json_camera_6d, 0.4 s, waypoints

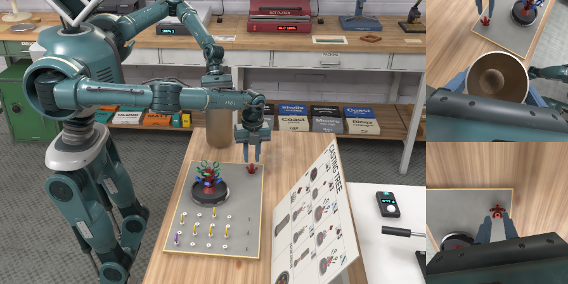R 128 52 1435, 3 85 53, 99 -8 7, 25. L 22 -120 1579, 9 99 -5, -99 9 -11, 99. Base. Camera 866, -2 -85 -52
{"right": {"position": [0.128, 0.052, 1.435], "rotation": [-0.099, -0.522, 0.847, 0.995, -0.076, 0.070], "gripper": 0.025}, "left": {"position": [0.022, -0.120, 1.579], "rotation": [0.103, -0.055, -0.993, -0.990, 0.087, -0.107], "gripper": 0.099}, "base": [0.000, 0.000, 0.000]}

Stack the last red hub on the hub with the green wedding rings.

{"right": {"position": [0.129, 0.073, 1.447], "rotation": [-0.105, -0.512, 0.853, 0.994, -0.078, 0.075], "gripper": 0.025}, "left": {"position": [0.021, -0.123, 1.578], "rotation": [0.102, -0.057, -0.993, -0.990, 0.089, -0.107], "gripper": 0.086}, "base": [0.000, 0.000, 0.000]}
